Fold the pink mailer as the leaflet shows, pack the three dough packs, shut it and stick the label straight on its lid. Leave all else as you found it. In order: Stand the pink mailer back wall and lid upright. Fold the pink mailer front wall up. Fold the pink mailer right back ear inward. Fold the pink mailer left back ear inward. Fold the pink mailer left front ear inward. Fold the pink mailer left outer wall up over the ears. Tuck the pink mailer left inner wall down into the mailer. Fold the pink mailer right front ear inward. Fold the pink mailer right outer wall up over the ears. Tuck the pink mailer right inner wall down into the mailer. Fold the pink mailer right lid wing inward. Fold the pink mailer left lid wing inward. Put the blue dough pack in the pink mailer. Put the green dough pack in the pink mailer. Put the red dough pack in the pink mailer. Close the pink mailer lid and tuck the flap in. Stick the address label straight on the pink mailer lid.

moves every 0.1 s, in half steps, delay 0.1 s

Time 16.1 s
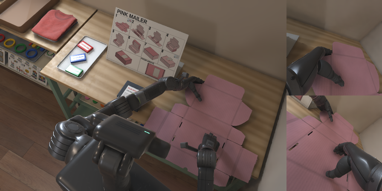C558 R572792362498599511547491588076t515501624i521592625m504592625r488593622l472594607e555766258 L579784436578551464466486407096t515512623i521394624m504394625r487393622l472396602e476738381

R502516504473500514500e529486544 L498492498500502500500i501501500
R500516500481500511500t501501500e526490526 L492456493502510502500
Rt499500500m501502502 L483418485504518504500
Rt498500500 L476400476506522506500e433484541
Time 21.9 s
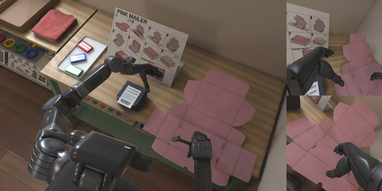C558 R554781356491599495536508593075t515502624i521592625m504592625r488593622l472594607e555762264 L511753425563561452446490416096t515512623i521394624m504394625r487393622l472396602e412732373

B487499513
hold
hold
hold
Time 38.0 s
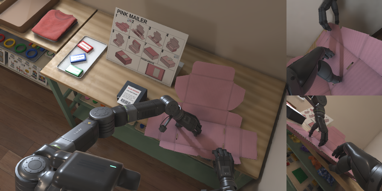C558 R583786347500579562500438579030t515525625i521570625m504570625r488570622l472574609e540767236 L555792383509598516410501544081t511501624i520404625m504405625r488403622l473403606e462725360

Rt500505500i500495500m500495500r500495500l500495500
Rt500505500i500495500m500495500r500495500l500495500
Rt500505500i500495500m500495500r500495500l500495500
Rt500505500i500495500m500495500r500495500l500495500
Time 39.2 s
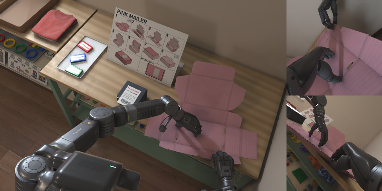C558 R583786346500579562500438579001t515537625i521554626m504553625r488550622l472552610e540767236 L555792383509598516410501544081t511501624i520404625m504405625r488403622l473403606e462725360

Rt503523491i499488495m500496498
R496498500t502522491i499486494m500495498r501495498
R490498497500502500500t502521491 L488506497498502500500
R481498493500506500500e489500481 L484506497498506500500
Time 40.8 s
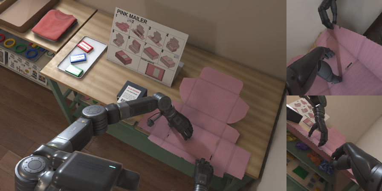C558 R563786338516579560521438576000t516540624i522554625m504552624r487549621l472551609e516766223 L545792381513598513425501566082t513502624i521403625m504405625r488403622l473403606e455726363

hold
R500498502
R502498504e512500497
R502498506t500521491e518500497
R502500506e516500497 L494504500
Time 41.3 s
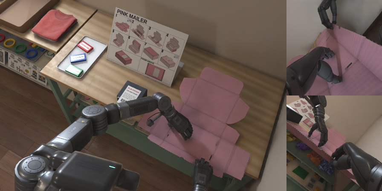C558 R563785339516579560521438576000t516540624i522554625m504552624r487549621l472551609e516766223 L545792381513598513425501566083t513502624i521404625m504405625r488403622l473403606e455726363

Re508500501 L494490500
L500478500498498502500
R500500502 L524476502500486502500t501501500m500499500
L546488501500472502500
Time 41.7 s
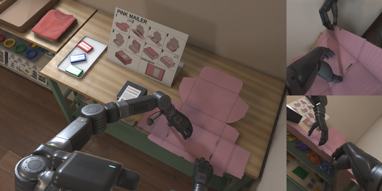C558 R563785339516579560521438576000t516540624i522554625m504552624r487549621l472551609e518766222 L545789382512598513424501565082t515502624i521404625m504405625r488403622l473403606e454725363

L560496500502464502500
L558500502502466502500
L538512503502480502500
L514524503e527498484
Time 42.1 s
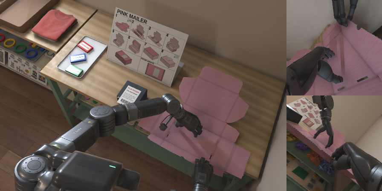C558 R563786339516579560520438576000t516540624i522554625m504552624r487549621l472551609e518766222 L556789382507599515411499546083t515502624i521404625m504404625r488403622l473403606e463723360

L502532504e517498487
L500528504e515502487
Rt500521491i498486494m501495497r501497499 L496530504e511506485
Li498498501
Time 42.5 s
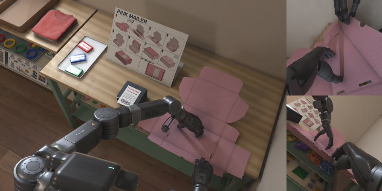C558 R563786339516579560520438576000t515540624i522554625m504552624r487549621l472551609e518766223 L558792382509598515411501545083t515503624i522406625m504404625r488403622l473403606e467722358

hold
Lt500499500
L496530504504498506500i498496500
R500498500 L492530501
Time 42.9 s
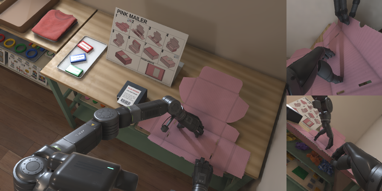C558 R563786339516579560520438576000t515540624i521554625m504552624r487549622l472551609e519766223 L558792382510598514411502546083t515503624i521406626m504404625r488403622l473403606e467723357

Re507498490 L490530497i498495499
R498498498 L486530493502498504500
Re509498489 L486528493i500496499
L486528493t504500501
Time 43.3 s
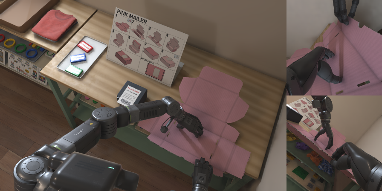C558 R563786339516579560520438576000t515540624i521554625m504552624r487549622l472551609e520766222 L557792382510598515411502545083t511502624i518404626m504404625r488403622l473403606e465723359

Lt506500501i502497499
Lt508501501
Lt509501501
R500500502 Lt510502501i503498500
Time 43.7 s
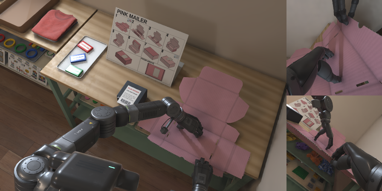C558 R563786339516579560520438576000t515540624i521554625m504552624r487549622l472551609e521766221 L557792381509598516411501545082t510501624i517403625m504404625r488403622l473403606e464723360

Lt511502500
Lt512502500i504498500
Lt512503500
Rt500517493i499488495m500496498 Lt513503500i505499500
Rt500507497i500495498m500498499r500499499 Lt514503500i505499500
Rt500499500i500501500m500501500r500501500 L488530493500500504500t514503499i506499500
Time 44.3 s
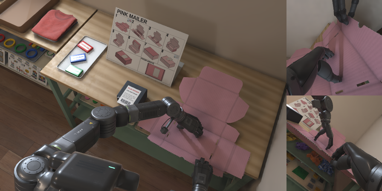C558 R563786339516579560520438576000t515540624i520554625m504552624r487549622l472551609e521766221 L557792382509598516411501545082t511501625i519403625m504404625r488403622l473403606e464723359

Rl500501500 Lt514503499
Rt500499500i500502500m500502500r500502500l500503500 Lt513502499i506500501
Rt500499500i500502500m500503500r500503500l500504500 Li507501501
Rt500496500i500505500m500505500r500505500l500505500 Lt511500500
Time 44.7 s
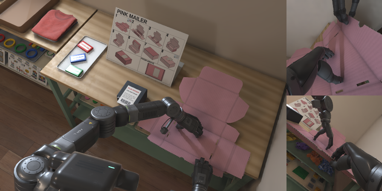C558 R563786339516579560520438576003t515537625i521556625m504554624r487550621l472553609e520766221 L557792382509598517410501544085t516503624i520402625m504404625r488403622l473403606e464723360

Rt500490500i500510500m500511501r500513501l499513500
Rt500486500i500514500m500514501r500518501l500519500 L489532491t510500501i506502501
R502500502t500483500i500516500m500517501r500519500l499519500
R504500502t500485500i500514500m500515501r500518499l501515500 Li506502501
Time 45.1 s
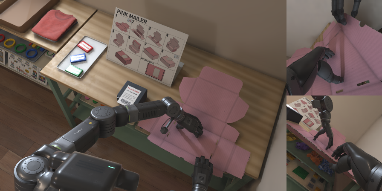C558 R563786339516579560520438576027t515526625i521569625m504567625r487566622l471570610e520766221 L557792382509598517410501544085t516504624i520403625m504404625r488403622l473403606e464723360

Ri500509500m500511500r500511499l501510499 Lt509499500i506502501
Rr500506500
L489532491498502506500i507503501
Rl500501500 Lt508498501
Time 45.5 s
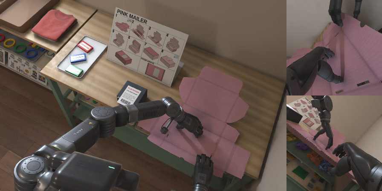C558 R563786339516579560520438576051t515514625i521580625m504580625r487580622l472582609e521766221 L557792382510598517410501544085t516504624i521403626m504404625r488403622l473403606e464723360

hold
R502504504496496500500e506502504
R503510508490488501500e519504513 Lt507498500
R505514510484476503500e534506523 Li506504500
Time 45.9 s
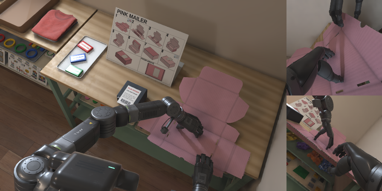C558 R563787339515580559519440577052t515513625i521580625m504581625r487581622l472583609e521766221 L557792382509598516410501544085t516504625i521403626m504404625r488403622l473403606e464723360

R501510510484464505500e544506527 Lt507497500
R497500510486456503500e550504532 Lt506497500
R493488508492454501500e550502532
R492480505496458500500e544500527 L487532491t506496501i505505501
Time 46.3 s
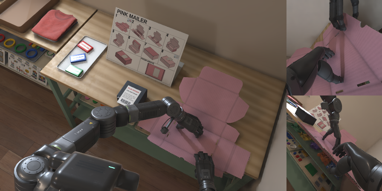C558 R562788341499586551498449586052t515513625i521580625m504581625r487581622l472583609e529767227 L557792382509598516410501544086t516504624i521403625m504404625r488403622l473403606e464723359

R494480502500468500500e533500520 Lt506495501
R496486502502482500500e519500511 Lt506495501
Re508500505 Li505506501
R500498502500498500500 Lt505494501
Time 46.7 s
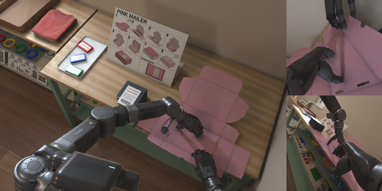C558 R561785341489586550482448584052t515513625i521580625m504581625r487581622l472583609e536767231 L557792382509598516410501544086t516504624i521403625m504404625r488403622l473403606e464723360

Li505506502
R500500502 Li505507502
Lt505493501
hold
R500502502
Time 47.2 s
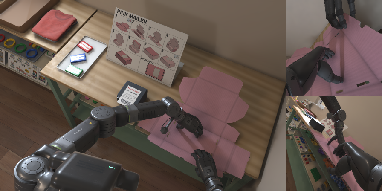C558 R561785341489586550481448584052t515513625i521580625m504581625r487581622l472583609e537767231 L557792382509598516410501544085t516504624i521403625m504404625r488403622l473403606e464723360

Li504508502
hold
Lt505493502
Lt505492502i504509501
R500498502
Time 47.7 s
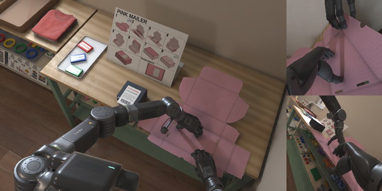C558 R561785341489586550481448584052t515513625i521580625m504581625r487581622l472583609e536767231 L557792382509598516410501544085t515503624i521403626m504404625r488403622l473403606e463723360

R507486513498500500500
R514474525496500500500
R519468536496500500500 Lt505491501i505509501
R521468538496500500500
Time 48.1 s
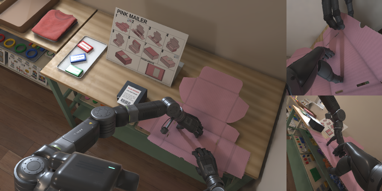C558 R562782343489586549481449584052t515513625i521580625m504581625r487581622l472583609e539767234 L557792382509598516410501544085t515504625i521403625m504404625r488403622l473403606e464723360

R523474542496500500500
R523480544494500498500 Li505510501
R525488546494500498500t497503499e522494552 Lt504490501
R525496546494500498500t496505499
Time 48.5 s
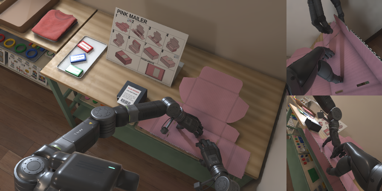C558 R566777351489588546481452586055t518510625i521580625m504581625r487581622l472583609e545767242 L557792382509598516410501544085t515504624i521403625m504404625r488403622l473403606e464723360

R525504548496500500500t495506499 Li504511502
R525514546496500498500t494507499 Lt505489501
R525522544496500498500
R521528540496500498500t493508499
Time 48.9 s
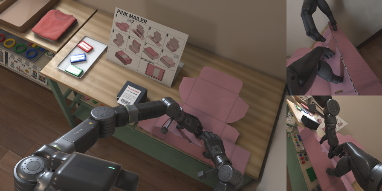C558 R571778359490590543481456588056t518510624i521580625m504581625r487581622l472583609e549765252 L557792382509598516410501544085t515503624i521403625m504404625r488403622l473403606e464723360

R514522527t493508500 Lt505489501i504512502
Rt493509500
R505514508500500498500t491511500 Lt505489501
Rt490512499 Li504513502
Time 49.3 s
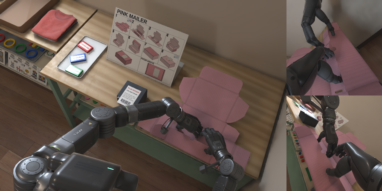C558 R573780363491591540481459589056t519509624i521580625m504581625r487581622l472583609e551763257 L556792382509598517410501544084t514502624i521403625m504404625r488403622l473403606e464723359

hold
Rt489513499
R503512508t488513499 Lt506490502
Rt487514499 Li504513501
R502510506t491510499i500498500m500498500r500498500l500497500
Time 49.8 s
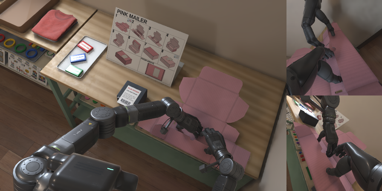C558 R573780363491592539481460590055t518510625i521580625m504581625r487581622l472583609e551763257 L557792381510598516410501544083t514502624i521404626m504404625r488403622l473403606e464723359

R493496485508498501500t495511499i500492500m500492500r500492500l500494500
R481480460512498501500t497513499i500495500m500490500r500495500l500494500
R470480442512498501500t499511500i500495500m500495500r500495500l500494500e469516434 Lt506489501
R465488431512498501500t500504500i500496500m500496500r500495500l500495500e461516425
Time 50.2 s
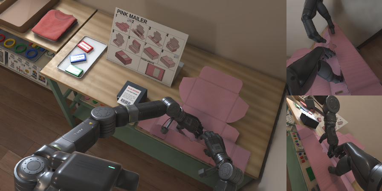C558 R571777358491590543481456588039t515519624i521574625m504572625r487575622l472577609e550765253 L557792381509598516410502544084t515503624i522405625m504404625r488403622l473403606e464723360

R475478434t500503500i500496500r500496500e475508434
R494458443504500502500t500504499r500494500l500495500e496500452
R523458464496510504500t501508498i500496499m500497499r500499500l500499500 Li503511502
R546478481488520505500t501509498i500495499
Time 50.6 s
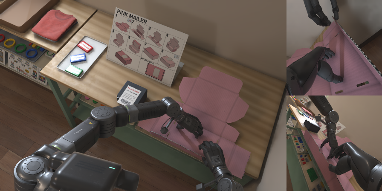C558 R567771346490588547482452586030t515525624i521570625m504570625r487569622l472571609e545766240 L557792381509598516410501544083t515503624i522405625m504404625r488403622l473403606e464723360

R559492492481528507500t500498501i500501500m500501500r500502500
R561498494479530508500m500502501
R563502495477532506500i500503501
R562502497479532506500 Lt505489501i502511501
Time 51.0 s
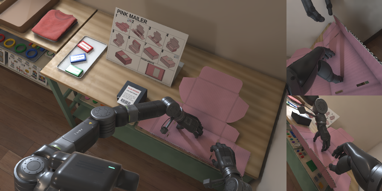C558 R579770343494593537501463593029t515525624i521570625m504570625r487570622l472572609e549765242 L557792381509598516410502544083t515502624i522405626m504404625r488403622l473403606e463723360

R564502497479534506500e515494535
R564502497477534506500t500499500e517492537
R562502497477532506500e521490538
R562504501477532506500 Li502510501
